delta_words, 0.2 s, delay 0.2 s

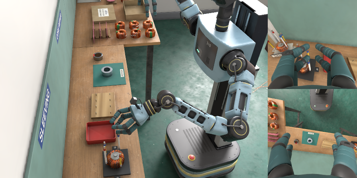R 59 625 1277, 0 100 0, 28 0 -96, 112, tips 19 -66 131, 19 66 131, -19 66 131, -19 -66 131. L -75 843 714, -88 39 -27, -29 3 96, 14, tips 19 15 131, 19 -15 131, -19 -14 131, -19 15 131. Base. Camera 1817, 0 67 74, 100 1 0

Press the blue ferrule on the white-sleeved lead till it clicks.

R left 1 near 1 L right 2 up 20 near 1 tipaway 0 open 25t500513500i500487500m500479500r500513500 B500500500
